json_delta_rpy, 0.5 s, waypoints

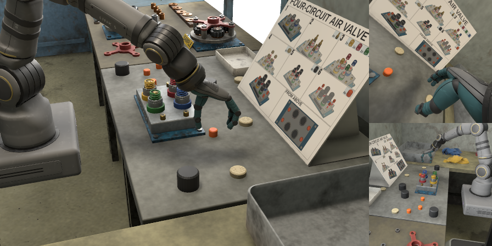R 476 -244 94, -1 0 -100, 98 -20 -1, 56, tips 12 5 105, 20 73 105, 6 73 105. Base. Camera 201 -1030 562, 22 84 -49, 96 -27 -2

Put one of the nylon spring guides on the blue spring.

{"arm": {"position": {"x": 30.9, "y": -72.0, "z": -51.8}, "rotation": {"roll": 0.1, "pitch": -0.6, "yaw": 1.1}, "thumb": {"thumb_x": 0.0, "thumb_y": -0.1, "thumb_z": 0.0}, "index": {"index_x": 0.0, "index_y": 0.2, "index_z": 0.0}, "middle": {"middle_x": 0.1, "middle_y": 0.2, "middle_z": 0.0}}, "base": {"forward": 0.1, "left": 0.1, "turn_left": 0.0}}
